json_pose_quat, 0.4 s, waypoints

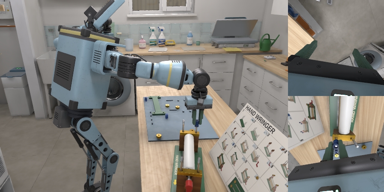R 112 -796 177, -1 -1 -100, -79 61 0, 17. L 388 304 335, 0 0 -100, 0 100 0, 110. Base. Camera -684 -1320 689, 62 69 -38, 74 -67 -1
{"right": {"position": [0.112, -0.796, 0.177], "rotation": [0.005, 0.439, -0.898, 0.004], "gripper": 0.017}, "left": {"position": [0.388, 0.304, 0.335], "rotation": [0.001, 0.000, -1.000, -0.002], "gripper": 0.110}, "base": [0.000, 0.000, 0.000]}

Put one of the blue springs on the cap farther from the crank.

{"right": {"position": [0.112, -0.796, 0.159], "gripper": 0.000}}
